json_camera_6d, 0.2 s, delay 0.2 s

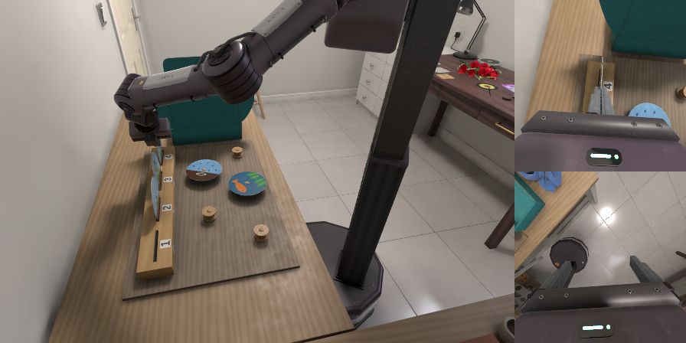R 162 -686 1298, 0 80 60, 39 -55 73, 110. L -330 -96 972, -13 30 95, 98 -13 17, 0. Base. Camera 637, 0 -80 -60
{"right": {"position": [0.162, -0.686, 1.298], "rotation": [-0.919, -0.240, 0.313, 0.394, -0.553, 0.734], "gripper": 0.110}, "left": {"position": [-0.330, -0.096, 0.972], "rotation": [-0.170, -0.946, 0.274, 0.977, -0.126, 0.170], "gripper": 0.000}, "base": [0.000, 0.000, 0.000]}

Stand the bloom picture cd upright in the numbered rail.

{"right": {"position": [0.162, -0.686, 1.298], "rotation": [-0.919, -0.241, 0.312, 0.394, -0.553, 0.734], "gripper": 0.110}, "left": {"position": [-0.331, -0.096, 0.972], "rotation": [-0.170, -0.947, 0.274, 0.977, -0.125, 0.172], "gripper": 0.018}, "base": [0.000, 0.000, 0.000]}
